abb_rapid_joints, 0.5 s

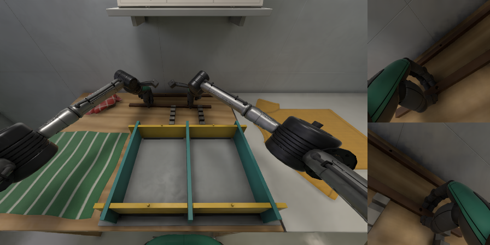R joints 83 12 -67 59 35 -66 51, 728 -36 796, 5 4 -100, 100 -5 5, 12, tips 15 31 125, 24 58 125, 7 58 126, -10 42 56, -22 42 51. L joints 81 31 -64 64 50 -58 29, 738 189 795, 3 -4 -100, -100 6 -3, 12, tips 15 -29 124, 25 -56 125, 7 -56 125, -10 -42 56, -22 -42 51. Torso joints 158. Base. Head 0 31. Camera 191 0 1199, 70 0 -71, 0 -100 0
T_ROB_R: MoveAbsJ [82.8,11.8,-66.9,59.2,35.0,-65.5,50.9], vmax, fine, tool0;
T_ROB_R: g_MoveTo 12.2;
T_ROB_R: Set_thumb [14.7,31.1,124.7];
T_ROB_R: Set_index [24.0,58.2,124.9];
T_ROB_R: Set_middle [6.6,58.4,125.8];
T_ROB_R: Set_ring [-9.9,42.1,56.0];
T_ROB_R: Set_little [-21.9,42.1,51.0];
T_ROB_L: MoveAbsJ [81.3,30.6,-63.8,63.8,50.5,-57.9,29.5], vmax, fine, tool0;
T_ROB_L: g_MoveTo 12.3;
T_ROB_L: Set_thumb [15.3,-28.9,124.4];
T_ROB_L: Set_index [24.6,-56.5,124.7];
T_ROB_L: Set_middle [7.1,-56.1,124.7];
T_ROB_L: Set_ring [-10.3,-41.7,56.4];
T_ROB_L: Set_little [-21.8,-41.5,50.8];
Set_torso [157.6];
Set_base [0.0,0.0,0.0];
Set_head [0.1,31.5];

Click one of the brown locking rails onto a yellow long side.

T_ROB_R: MoveAbsJ [85.6,12.9,-66.6,61.6,37.2,-68.8,50.6], vmax, fine, tool0;
T_ROB_R: g_MoveTo 0.5;
T_ROB_R: Set_thumb [17.7,58.9,114.0];
T_ROB_R: Set_index [21.7,46.6,120.3];
T_ROB_R: Set_middle [5.4,44.5,119.6];
T_ROB_R: Set_ring [-10.7,43.5,55.5];
T_ROB_R: Set_little [-21.6,42.1,50.9];
T_ROB_L: MoveAbsJ [83.4,31.5,-63.2,65.9,51.3,-60.9,29.6], vmax, fine, tool0;
T_ROB_L: g_MoveTo 0.5;
T_ROB_L: Set_thumb [18.0,-56.3,114.6];
T_ROB_L: Set_index [21.6,-44.5,119.9];
T_ROB_L: Set_middle [5.6,-44.1,118.7];
T_ROB_L: Set_ring [-10.1,-43.6,55.5];
T_ROB_L: Set_little [-21.4,-41.6,50.5];
Set_base [-0.1,0.0,0.0];
Set_head [0.0,31.3];
